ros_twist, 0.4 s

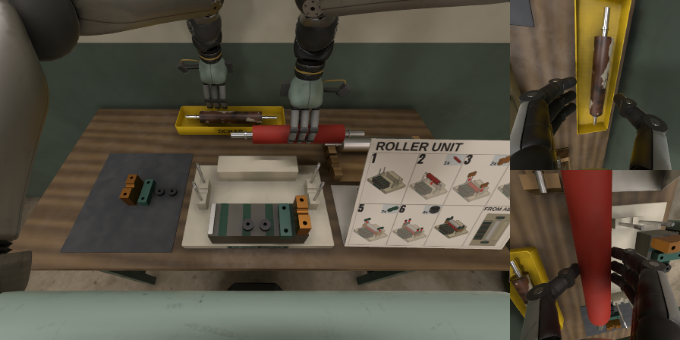R 532 -115 159, -16 0 -99, -99 0 16, 43, tips 0 -30 144, 23 30 146, 0 30 147, -23 30 147. L 722 118 133, 22 2 -98, 98 -1 22, 57, tips 0 38 145, 23 -36 147, 0 -37 147, -23 -37 147. Base. Head 0 55. Camera 130 0 557, 57 0 -82, 0 -100 0

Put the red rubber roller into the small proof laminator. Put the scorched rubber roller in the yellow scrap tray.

right_twist: {linear: {x: -0.108, y: 0.177, z: 0.027}, angular: {x: 0.00, y: 0.03, z: 0.00}}
right_gripper: {position: 0.028}
right_thumb: {thumb_x: 0.000, thumb_y: 0.000, thumb_z: 0.000}
right_index: {index_x: 0.000, index_y: 0.000, index_z: 0.000}
right_middle: {middle_x: 0.000, middle_y: 0.000, middle_z: 0.000}
right_ring: {ring_x: 0.000, ring_y: 0.000, ring_z: 0.000}
left_twist: {linear: {x: -0.136, y: 0.088, z: 0.149}, angular: {x: -0.01, y: 0.34, z: 0.00}}
left_gripper: {position: 0.056}
left_thumb: {thumb_x: 0.000, thumb_y: 0.000, thumb_z: 0.000}
left_index: {index_x: 0.000, index_y: 0.000, index_z: 0.000}
left_middle: {middle_x: 0.000, middle_y: 0.000, middle_z: 0.000}
left_ring: {ring_x: 0.000, ring_y: 0.000, ring_z: 0.000}
cmd_vel: {linear: {x: 0.000, y: 0.000}, angular: {z: 0.000}}
head: {pan: 0.00, tilt: 0.00}
